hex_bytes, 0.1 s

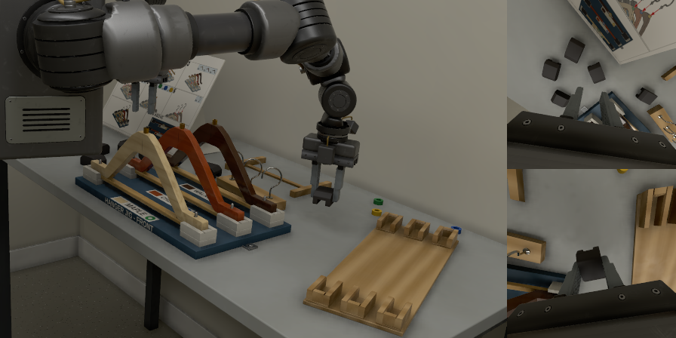R 196 463 1321, 1 100 0, 93 -1 -37, 37. L -251 397 1677, 0 100 0, 97 0 -26, 32. Base. Camera 1359, 3 30 95, 100 -9 0

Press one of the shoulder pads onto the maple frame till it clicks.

6FF7A27AC7F7806711FFF800800800800800800B5A800800800
